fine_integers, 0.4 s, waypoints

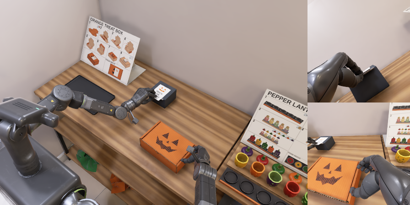R 529 -283 903, 5 67 -74, 99 -12 -5, 59, tips 15 10 124, 21 84 125, 4 84 126, -13 84 122, -27 87 109. L 740 76 882, 83 -20 -52, -51 13 -85, 0, tips 14 -41 124, 18 -53 126, 4 -53 124, -13 -50 122, -28 -50 110. Base. Camera -78 -559 1958, 53 42 -74, 61 -79 -1
52871,-28283,90325,-19157,-16604,-6878,5892,1491,998,12395,2132,8357,12510,378,8423,12553,-1263,8411,12163,-2707,8660,10919,73958,7561,88247,-14244,18236,-10138,0,1434,-4055,12361,1834,-5256,12611,400,-5272,12449,-1297,-5018,12224,-2769,-4956,10960,0,0,0

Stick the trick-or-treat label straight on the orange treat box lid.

52843,-28321,92487,-18820,-17104,-6705,3971,1491,2198,12395,2132,7157,12510,378,7323,12453,-1263,7311,12163,-2707,7560,10919,73085,7673,88032,-14333,18312,-10077,0,1776,-5895,11619,1927,-3635,11953,432,-4833,12255,-1157,-4548,12028,-2770,-4856,10960,1,-3,1
